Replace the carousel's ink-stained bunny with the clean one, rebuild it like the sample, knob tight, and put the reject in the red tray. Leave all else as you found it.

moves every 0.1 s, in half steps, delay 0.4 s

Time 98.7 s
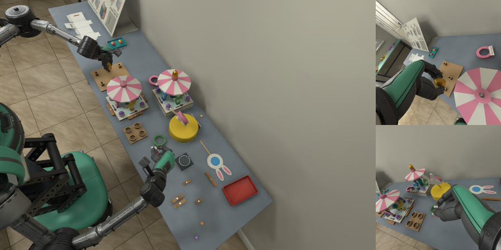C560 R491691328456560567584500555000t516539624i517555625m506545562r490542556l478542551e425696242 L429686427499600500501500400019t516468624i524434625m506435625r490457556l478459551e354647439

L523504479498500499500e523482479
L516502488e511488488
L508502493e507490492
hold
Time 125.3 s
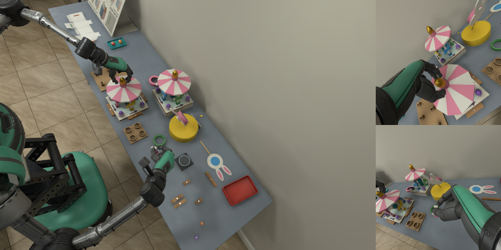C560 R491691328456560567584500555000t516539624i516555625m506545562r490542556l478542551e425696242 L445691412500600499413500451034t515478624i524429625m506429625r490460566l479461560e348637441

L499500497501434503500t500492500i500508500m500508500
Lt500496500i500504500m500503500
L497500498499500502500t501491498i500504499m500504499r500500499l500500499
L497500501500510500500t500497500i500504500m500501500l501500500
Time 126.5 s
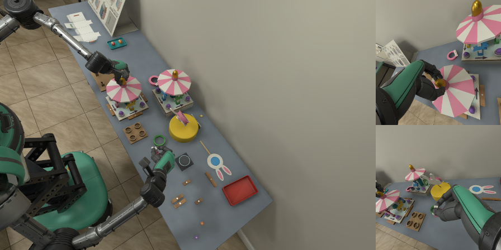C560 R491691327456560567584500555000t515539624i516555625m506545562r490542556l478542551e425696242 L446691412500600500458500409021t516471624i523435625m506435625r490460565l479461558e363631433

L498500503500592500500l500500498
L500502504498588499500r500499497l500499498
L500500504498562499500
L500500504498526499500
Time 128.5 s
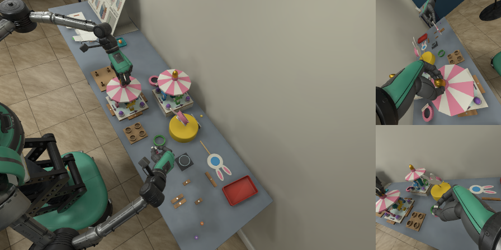C560 R491691328456560567584500555000t515539624i516555625m506545562r490542556l478542551e425696242 L445691412500600500437500578019t516470624i524436625m506435625r490457556l478458551e351645441

L503500499500546500500
L501500498499548502500
L501500498499548502500
L501500498500548500500
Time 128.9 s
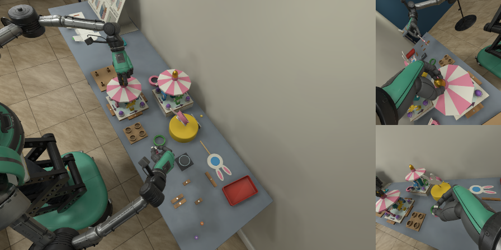C560 R491691328456560567584500555000t515539624i516555625m506545562r490542556l478542551e425696242 L445691412500600500464500593019t515469624i524437625m506435625r490457556l478458551e357646438

L498498499500490500500
Lt496474490m501510496
hold
hold
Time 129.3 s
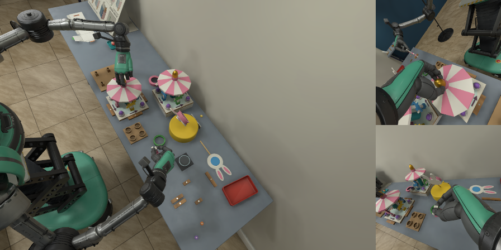C560 R491691328456560567584500555000t515539624i516555625m506545562r490542556l478542551e425696242 L446691413500600499498501600019t517470624i524436625m505436624r490457556l478458551e367647432

hold
hold
hold
L500500500500514500500
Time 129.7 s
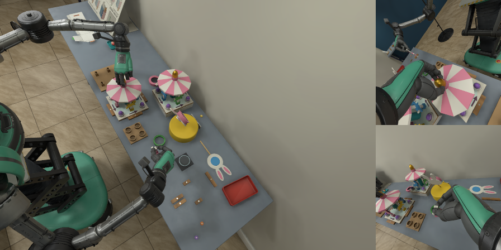C560 R491691328456560567584500555000t515539624i516555625m506545562r490542556l478542551e425696242 L446691412501600499493501600019t516470624i524435625m506435625r490457556l478458551e366648433

L500500500500526500500
L498498499500532500500
L498498499502530501500e528490479
L497498501502520501500
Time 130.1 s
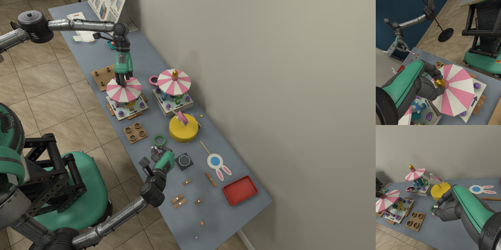C560 R491691328456560567584500555000t515539624i516555625m506545562r490542556l478542551e425696242 L446691413501600499494501600019t516470624i524435625m506435625r490457556l478458551e367648432

Lt495475490i498515495
hold
hold
hold
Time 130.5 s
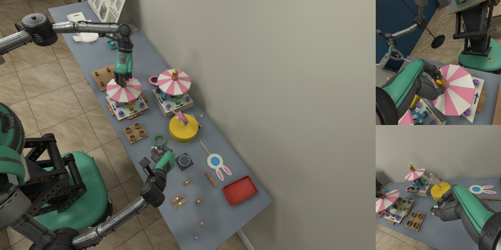C560 R492691328456560567584500555000t515539624i516555625m506545562r490542556l478542551e425696242 L446691412501600499515500599019t518469624i524435626m506437625r490457556l478458551e372647428

L497500501500506500500t493475490
L497500501500510500500
L496498500502512501500
L496498500502512501500
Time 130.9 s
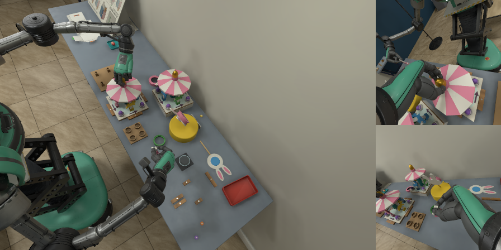C560 R492691328456560567584500555000t515539624i516555625m506545562r490542556l478542551e425696242 L446691412501600499516501599019t518469624i524435626m506437625r490457556l478458551e372647428

hold
hold
L496500503499508502500t492475490
L496500503499514502500
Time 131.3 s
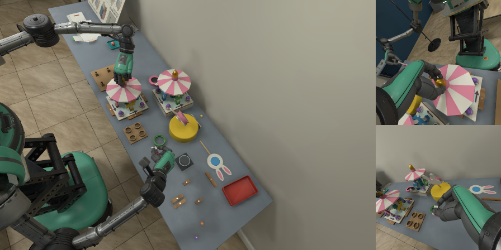C560 R492691328456560567584500555000t515539624i516555625m506545562r490542556l478542551e425696242 L446691412501600499521501598018t518469624i524435626m506437625r490457556l478458551e374647427

L497500501502516501500
L496498500502514501500
L495498502502510501500t490475490m501509497
hold
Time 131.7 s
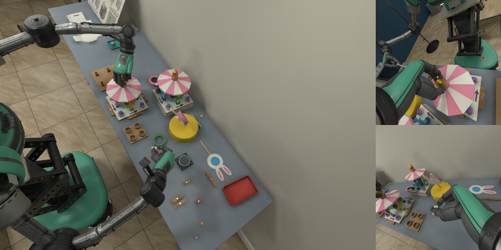C560 R491691328456560567584500555000t515539624i516555625m506545562r490542556l478542551e425696242 L446691412501600499526501597018t518469624i524435626m506437625r490457556l478458551e375647426

hold
hold
hold
hold
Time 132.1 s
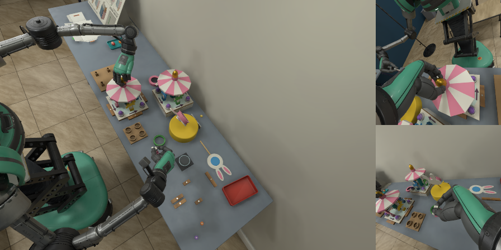C560 R492691328456560567584500555000t515539624i516555625m506545562r490542556l478542551e425696242 L446690412500600499534501594018t518469624i524435626m505438625r490457556l478458551e377647424

hold
Lt490476489i497516494m501508496
hold
hold
L497498501500500500500
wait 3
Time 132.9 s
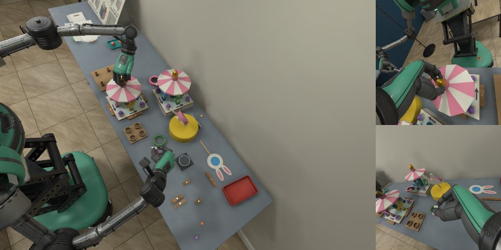C560 R492691328456560567584500555000t515539624i516555625m506545562r490542556l478542551e425696242 L446690412500600499534501594018t517469624i524435625m505437624r490457556l478458551e377647424

L498498499
Lt496477491
Lt499477491m500511496
Lt502477492
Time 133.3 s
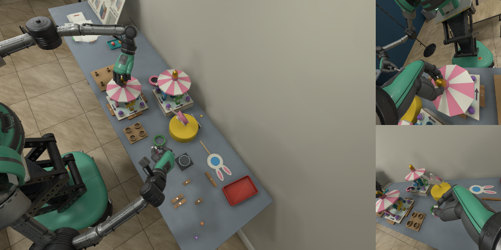C560 R491691328456560567584500555000t515539624i516555625m506545562r490542556l478542551e425696242 L446691412500600499533501594018t512469623i524435625m506436625r490457556l478458551e377647424

Lt503481494i498512497m500509497
R501500498500500496500t502511496 L500496500500492500500t501492498i499505499m500504499
R504498500499498490500 L499498502502482501500t499500500i500499500m500499500
R509496500496496482500 L499498502503476499500t499501500m500499500
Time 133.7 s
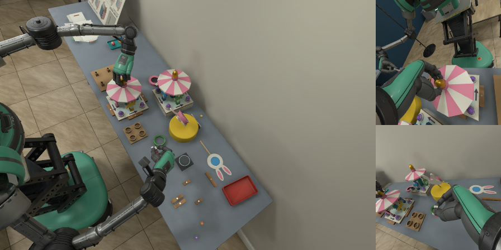C560 R491691328456560567584500555000t515539624i516555625m506545562r490542556l478542551e425696242 L446691412500600499533501594017t507468623i524437625m507436625r490457556l478458551e377647424

R513496498495494472500 L499498502501474498500t500501500i500498500m500498500
R514498499493492467500 L499490502498476499500t500502500i500498500m500498500
R516498500493492464500 L498480499500482500500t501505500i500496500m500496500
R516496500494492465500 L497464501500480500500t504511501i500489500m500490500r500500503l500500503
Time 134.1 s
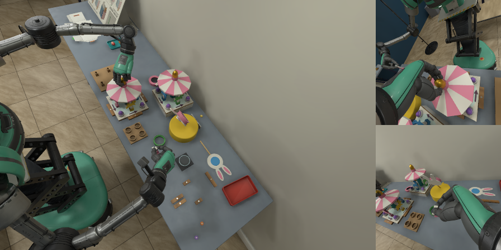C560 R492691328459563566583496556000t516539624i516555625m506545562r490542556l478542551e425696242 L446691412500600500525501597020t507470623i524435625m507434625r490457556l478458551e375647425

R517496498494492465500 L490448506500472500500t506510501i500491500m500492500r500502506l501502505
R517496498494492462500 L470450520500466500500t506507501r500501504l501502506e440476538
R514496499494492462500 L445464538500464500500i499499500r500502505
R514498499494492465500 L425476552500464500500r500502503l500500502
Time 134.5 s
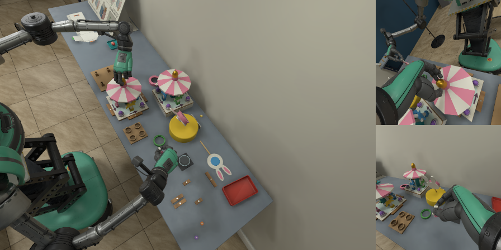C560 R496691327473575560577479561000t516539624i516555625m506545562r490542556l478542551e426695242 L446688412500600500509500600028t507474623i524432625m507430625r490457556l478458551e371647429

R516498500494492465500 L415482558500464500500t501501500r500502503l500500502
R519500499494492465500 L413484557500464500500r500500502
R518500496493492464500 L415486554500464500500r500500502l500501501e390496521
R518500496494492462500 L421490552499462502500
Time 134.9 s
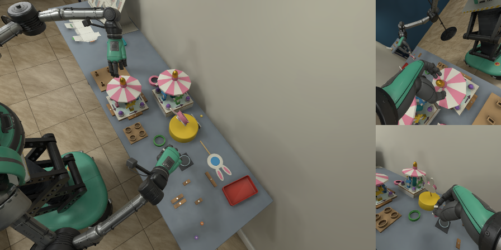C560 R501691326491583555564463567000t516539624i516555625m506545562r490542556l478542551e426695242 L437678418500600500483500599044t514482624i524424625m507423625r490459563l479460557e359643437

R520498497495492463500 L426490550499462502500r500500501
R520500497494492465500 L433494547500464500500
R520500497494492465500 L437496543500464500500
R520502497494492465500 L442498539500464500500
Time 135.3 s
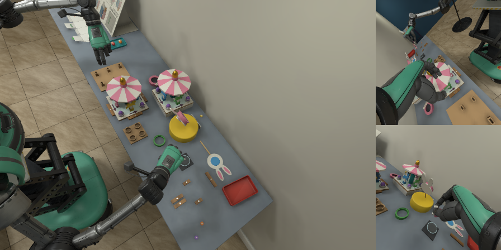C560 R506691326511586551548451573000t516539624i516555625m506545562r490542556l478542551e426696243 L419675431501600501456500590044t515483624i523424625m507423625r490460566l478460559e334643445

R520502497493492464500 L446498536500464500500
R520502497494494465500 L446498536499462502500
R520500497495494468500 L446500536499462502500
R515500497496494475500 L449500534500464500500
